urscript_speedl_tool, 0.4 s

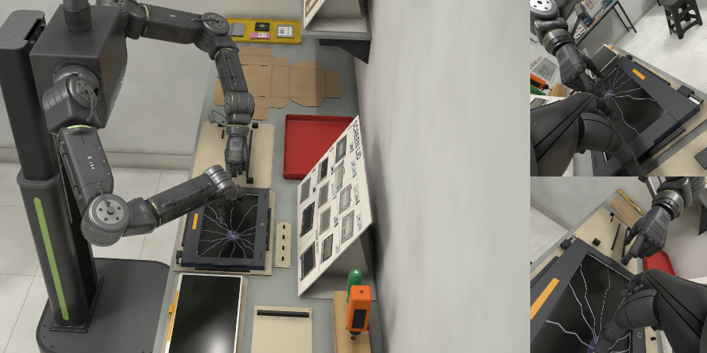R -77 1272 1391, 0 100 0, 30 0 95, 45, tips 12 -2 102, 13 74 100, 5 37 62, -8 34 55, -18 32 50. L -70 1272 1539, 0 100 0, 5 0 100, 45, tips 12 2 102, 13 -74 100, 5 -37 62, -9 -33 56, -18 -33 50. Base. Camera 1340, 1 64 77, 100 -2 0

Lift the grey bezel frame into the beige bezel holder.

speedl(in_tool([-0.001, -0.001, 0.005, 0.00, 0.00, 0.00]), a=5) # right
rq_move(146) # right
set_thumb([0.000, 0.004, -0.004]) # right
set_index([0.003, -0.019, -0.007]) # right
set_middle([0.000, 0.000, 0.000]) # right
set_ring([0.000, 0.000, 0.000]) # right
set_little([0.000, 0.000, 0.000]) # right
speedl(in_tool([0.001, -0.001, 0.005, 0.00, 0.00, 0.00]), a=5) # left
rq_move(146) # left
set_thumb([0.000, -0.004, -0.004]) # left
set_index([0.000, 0.019, -0.009]) # left
set_middle([0.000, 0.000, 0.000]) # left
set_ring([0.000, 0.000, 0.000]) # left
set_little([0.000, 0.000, 0.000]) # left
set_base([0.000, 0.000, 0.000])
